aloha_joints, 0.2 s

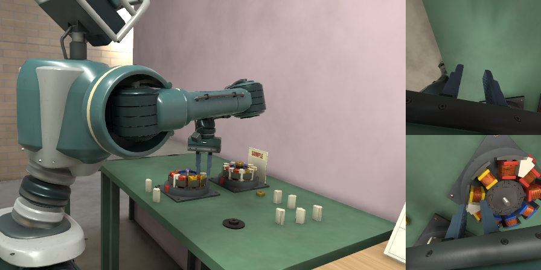R joints 96 5 -104 78 -82 78 31, 475 33 900, 1 0 -100, -64 77 0, 24. L joints 117 71 -119 108 -83 84 -89, 417 367 952, 1 0 -100, 84 -54 1, 35. Torso joints 366. Base. Camera -286 -784 1206, 67 73 -16, 74 -67 5
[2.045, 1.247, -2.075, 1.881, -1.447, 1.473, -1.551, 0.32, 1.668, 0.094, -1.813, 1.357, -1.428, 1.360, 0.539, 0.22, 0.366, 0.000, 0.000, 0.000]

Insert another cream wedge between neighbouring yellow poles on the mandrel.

[2.045, 1.245, -2.075, 1.878, -1.446, 1.474, -1.552, 0.32, 1.662, 0.092, -1.817, 1.352, -1.428, 1.357, 0.535, 0.00, 0.365, 0.000, 0.000, 0.000]
